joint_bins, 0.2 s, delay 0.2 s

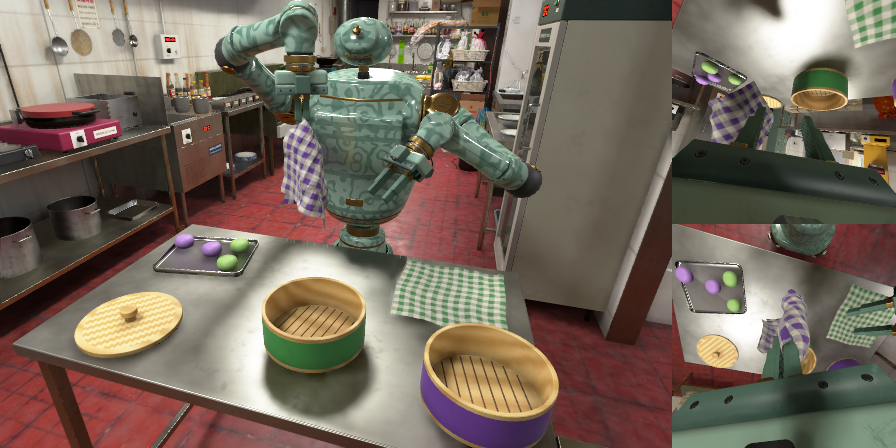R joints 132 15 -95 77 163 -124 81, 492 -48 373, 0 1 -100, -44 90 1, 2. L joints 56 51 -36 137 89 -89 48, 471 136 227, 53 -53 -66, 71 70 1, 50. Torso joints 275. Base. Camera 1354 280 554, -87 -25 -42, -28 96 1

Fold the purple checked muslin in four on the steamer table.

131 123 119 118 130 132 145 13 129 118 121 131 110 121 144 115 128 128 128 128
